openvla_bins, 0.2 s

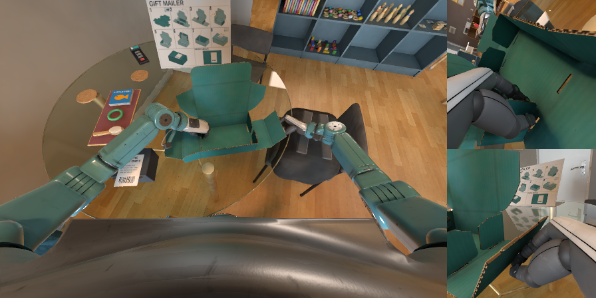R 214 -76 663, -77 40 49, -33 -91 24, 0, tips 14 40 123, 17 51 125, 7 44 68. L -96 -66 653, -4 17 98, -99 12 -6, 0, tips 19 -40 123, 25 -53 125, 3 -49 124. Base. Head 0 62. Camera 565, 0 -47 -88

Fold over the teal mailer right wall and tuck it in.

121 128 124 148 119 118 9 128 120 129 127 136 129 128 128 133 128 128 128 128 128 128 0 128 128 128 128 128 128 128 128 128 128 128 128 128 128
